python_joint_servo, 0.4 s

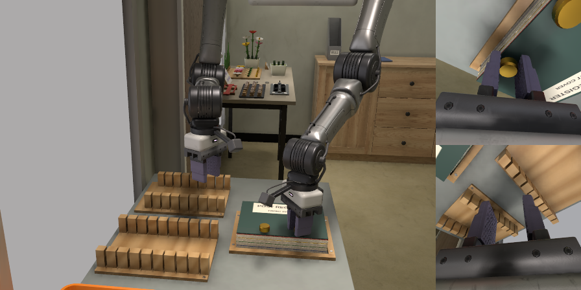R joints 6 5 -6 93 6 -98 129, 436 -228 173, 0 1 -100, 84 -54 0, 38. L joints 26 -12 -29 41 3 -69 147, 479 -7 66, 0 0 -100, -89 -45 0, 23. Torso joints 599. Camera 1449 -102 593, -94 -9 -32, -10 100 0
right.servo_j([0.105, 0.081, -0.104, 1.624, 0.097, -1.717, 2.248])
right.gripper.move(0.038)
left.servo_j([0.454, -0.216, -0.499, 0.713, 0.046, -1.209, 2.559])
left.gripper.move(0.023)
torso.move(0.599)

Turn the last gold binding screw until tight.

right.servo_j([0.105, 0.082, -0.103, 1.623, 0.097, -1.716, 2.248])
left.servo_j([0.491, -0.166, -0.674, 0.707, 0.198, -1.199, 1.917])
left.gripper.move(0.000)
